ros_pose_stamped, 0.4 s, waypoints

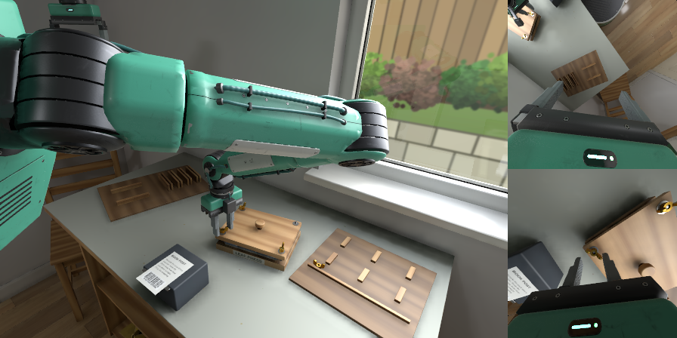R 420 -368 84, 0 0 -100, 66 -75 0, 39. L 606 19 541, 0 0 -100, 0 100 0, 110. Base. Camera -252 -444 614, 90 -1 -45, -1 -100 1
right_pose: {position: {x: 0.4204, y: -0.3676, z: 0.0843}, orientation: {x: -0.935, y: -0.354, z: 0.001, w: 0.001}}
right_gripper: {position: 0.0392}
left_pose: {position: {x: 0.6061, y: 0.0186, z: 0.5407}, orientation: {x: 0.000, y: -1.000, z: -0.001, w: 0.001}}
left_gripper: {position: 0.1100}
base: {forward: 0.0000, left: 0.0000, turn_left: 0.000}

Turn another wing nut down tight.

right_pose: {position: {x: 0.3942, y: -0.3502, z: 0.0844}, orientation: {x: -0.935, y: -0.354, z: 0.002, w: 0.002}}
right_gripper: {position: 0.0390}
left_pose: {position: {x: 0.6061, y: 0.0187, z: 0.5407}, orientation: {x: 0.000, y: -1.000, z: 0.000, w: 0.001}}
base: {forward: -0.0001, left: 0.0000, turn_left: 0.000}
